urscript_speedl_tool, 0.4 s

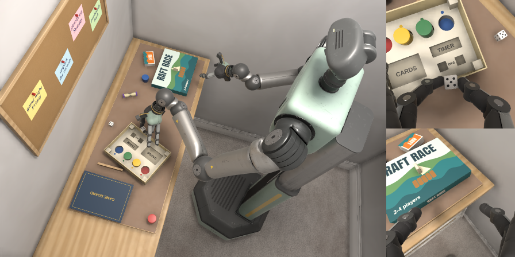R 268 1281 993, -49 71 51, 72 0 69, 90, tips 0 -55 145, 23 101 131, 0 53 147, -23 101 131. L -51 1294 632, -36 92 -19, -48 -1 88, 17, tips 0 19 145, 23 -93 137, 0 -16 147, -23 -94 136. Base. Camera 1408, 12 89 44, 99 -14 0

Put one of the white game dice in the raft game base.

speedl(in_tool([0.000, -0.001, -0.001, 0.00, 0.00, 0.00]), a=5) # right
rq_move(73) # right
set_thumb([0.000, 0.000, 0.000]) # right
set_index([0.000, 0.000, 0.000]) # right
set_middle([0.000, 0.000, 0.000]) # right
set_ring([0.000, 0.000, 0.000]) # right
speedl(in_tool([0.031, -0.044, 0.082, 0.02, -0.05, -0.07]), a=5) # left
rq_move(250) # left
set_thumb([0.000, 0.000, 0.000]) # left
set_index([0.000, 0.000, 0.000]) # left
set_middle([0.000, 0.000, 0.000]) # left
set_ring([0.000, 0.000, 0.000]) # left
set_base([0.000, 0.000, 0.000])
